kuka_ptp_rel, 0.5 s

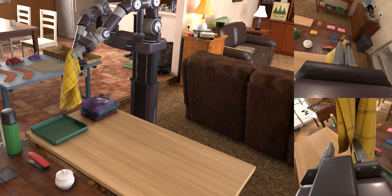R joints -15 54 38 58 -48 -54 23, 628 100 1175, 58 78 -24, 80 -60 -2, 54. L joints -9 7 75 49 -3 -16 -170, 666 96 1295, 90 -15 -42, -11 -99 12, 7. Torso joints 973. Base. Camera 1645 1269 1711, -75 -52 -40, -58 81 5

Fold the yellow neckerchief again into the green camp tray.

R: PTP_REL {A1 -1.07, A2 3.43, A3 -2.40, A4 -3.24, A5 -0.03, A6 1.89, A7 1.59}
L: GRIP(6.7)
